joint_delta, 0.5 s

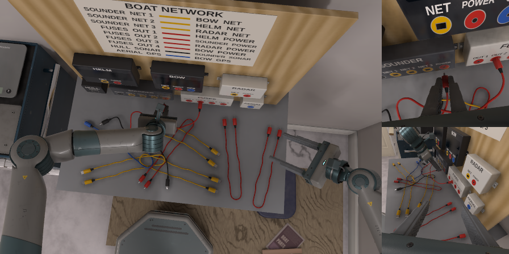R joints 76 79 -87 100 -46 47 -66, 574 -384 263, 36 72 -59, 89 -45 0, 78. L joints 74 18 -98 94 -143 74 87, 704 27 100, 60 0 -80, 0 -100 -1, 15. Torso joints 827. Base. Camera 394 -110 1271, 21 2 -98, 11 -99 0

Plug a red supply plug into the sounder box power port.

R500500500500501500499500 L494495500483494488499485 B500500500
